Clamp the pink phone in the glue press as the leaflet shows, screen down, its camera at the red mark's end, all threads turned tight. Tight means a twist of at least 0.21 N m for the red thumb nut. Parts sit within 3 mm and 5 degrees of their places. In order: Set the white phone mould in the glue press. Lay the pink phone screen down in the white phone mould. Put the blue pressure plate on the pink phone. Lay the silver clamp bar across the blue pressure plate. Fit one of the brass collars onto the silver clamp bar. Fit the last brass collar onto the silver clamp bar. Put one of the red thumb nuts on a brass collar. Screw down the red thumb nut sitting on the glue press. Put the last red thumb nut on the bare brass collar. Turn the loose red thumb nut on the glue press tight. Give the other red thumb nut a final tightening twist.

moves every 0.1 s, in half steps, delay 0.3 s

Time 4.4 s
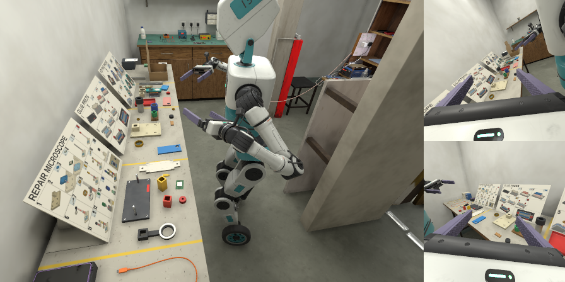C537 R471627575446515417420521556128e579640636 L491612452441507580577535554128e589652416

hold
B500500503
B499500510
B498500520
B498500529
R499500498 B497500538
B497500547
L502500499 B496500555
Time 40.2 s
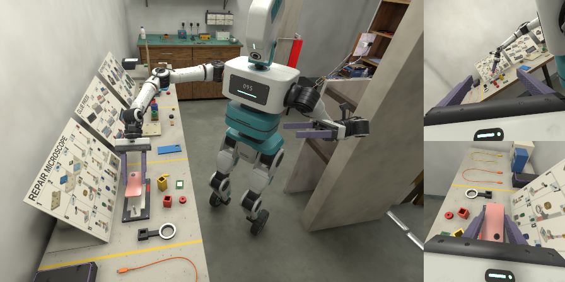C537 R433664394513570429402500483057e442605514 L580612426400507497500535594128e665652486

R500514500
hold
hold
hold
hold
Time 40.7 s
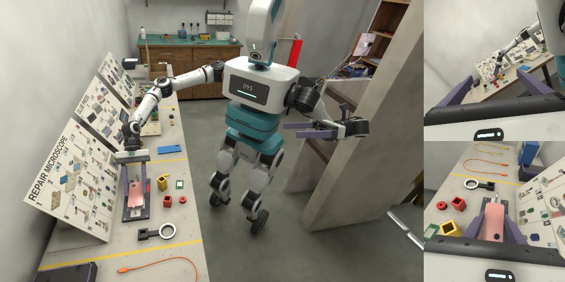C537 R433677394515569429402500479057e444613512 L580612426400507498500535594128e665652485

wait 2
R500502500500502500500
R500506500
R500510500
R500510500499500498500
R500506500
R500504500
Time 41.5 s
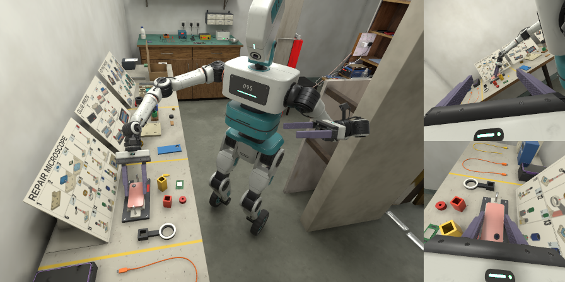C537 R433677394514569429402500480057e444613512 L580612426400507498500535594128e665652485

hold
hold
hold
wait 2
R500500500500500500516
hold
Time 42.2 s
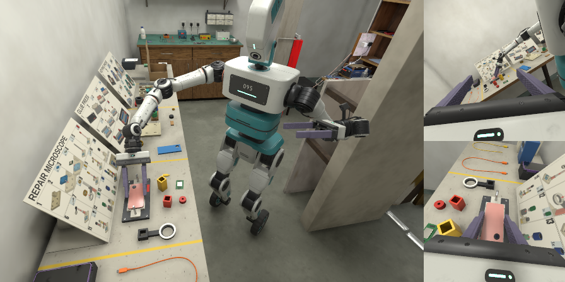C537 R433679394515569429402500480057e445615511 L580612426400507498500535594128e665652485

hold
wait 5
R500486500500500500496
R501466502500502500500
R499438509500512500500
R495416518500522500500
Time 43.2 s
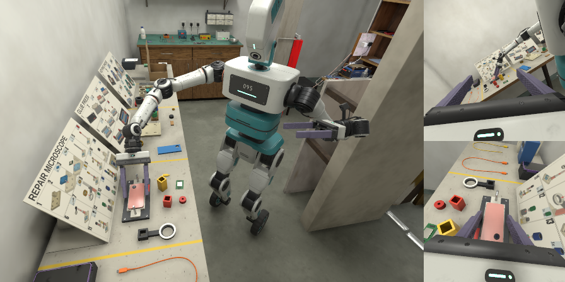C537 R433679394515569429402500480073e445615511 L580612426400507498500535594128e665652485

R496406527500530500500
R497412535502534499500e492390540
R502426546502536499500e500394540
R505440555502536499500e505412542
R511458566501536497500e505438547
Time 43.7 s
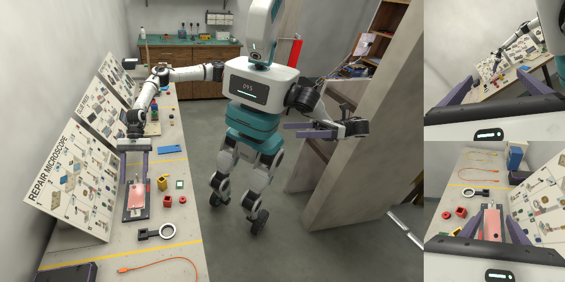C537 R432661398503569427400500495069e440599519 L580612426400507498500535594128e665652485

R516474575501538497500e497474554
R521486584502538499500e493496555
R523492589500538500500e495500548
R525502591499538498500e497500541
R526510592501538497500e499502528
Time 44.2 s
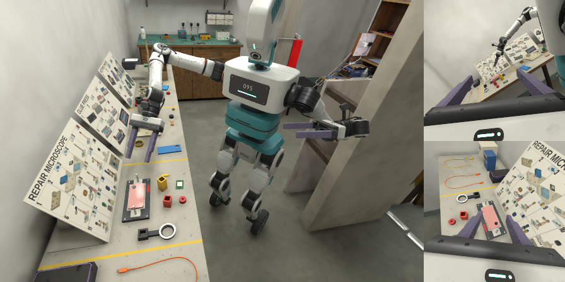C537 R435646414479569431404500529069e440579533 L580612426400507498500535594128e665652486

R526522592502538499500e499504515
R525530589502538499500e499508498
R526538586502540499500e497510484
R526546586502540499500e498514469
R527556584504538499500e500518454
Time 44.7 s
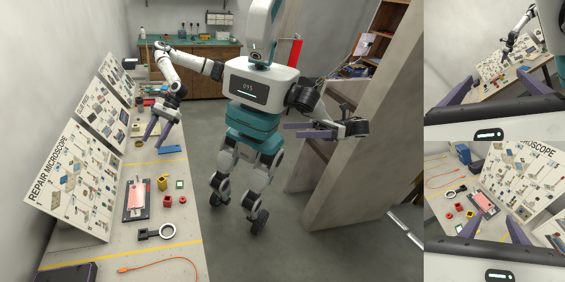C537 R442647440456569442420501561069e439579543 L580612426400507498500535594128e665652486

R528562579504538499500
R527566577502538499500
R527568577503538501500
R524562568503534501500e506550435
R518556555502528499500e506546454
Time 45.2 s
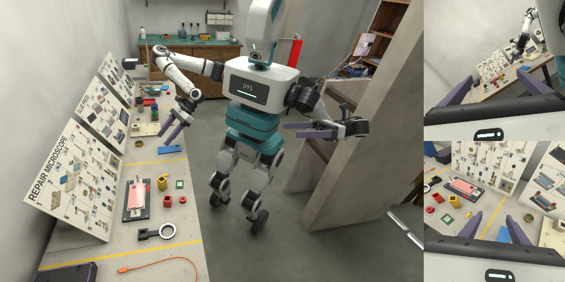C537 R449660463439569461447501585069e439583535 L580612426400507498500535594128e665652485

R506542532502516499500e501532479
R494528508
R494516500
hold
hold
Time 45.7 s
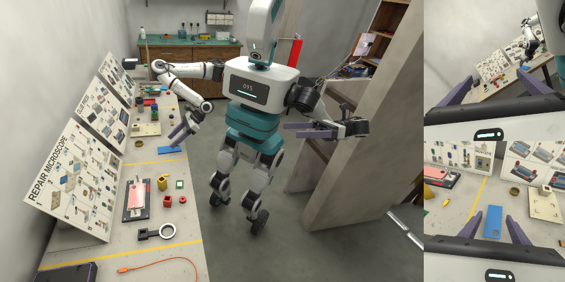C537 R454675479431569479471500596069e440596522 L580612426400507498500535594128e665652486

hold
hold
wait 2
R494510496
R487522494
R486528496499502498500
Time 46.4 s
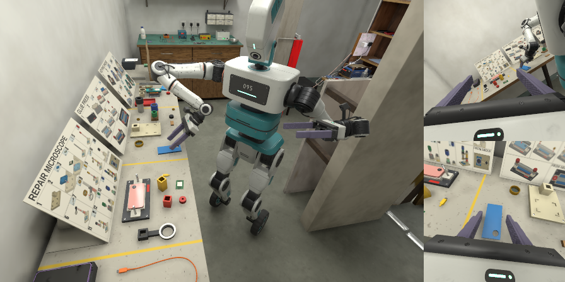C537 R453677479431569480472500596069e439597522 L580612426400507498500535594128e665652486

R489528497
R493520498
R496512499
hold
R500500500
